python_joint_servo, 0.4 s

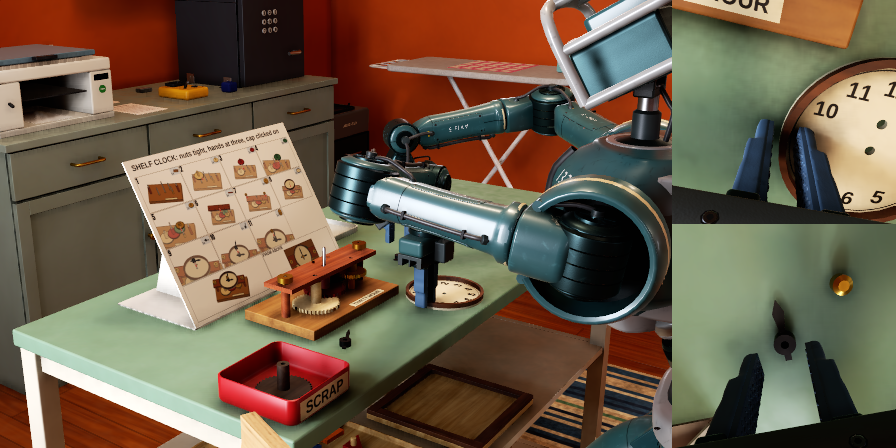R joints 105 48 -111 87 -79 81 -44, 516 -285 45, 0 0 -100, -99 16 0, 33. L joints 98 1 -102 92 98 -78 80, 377 -80 18, 0 0 -100, -17 -99 0, 17. Torso joints 253. Base. Camera -140 1253 604, 44 -85 -30, -89 -46 0
right.servo_j([1.830, 0.834, -1.938, 1.519, -1.388, 1.411, -0.776])
right.gripper.move(0.033)
left.servo_j([1.715, 0.011, -1.788, 1.612, 1.713, -1.354, 1.400])
left.gripper.move(0.017)
torso.move(0.253)
base.move(0.000, 0.000, 0.000)

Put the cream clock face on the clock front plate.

left.servo_j([1.715, 0.012, -1.787, 1.613, 1.712, -1.354, 1.400])
left.gripper.move(0.000)
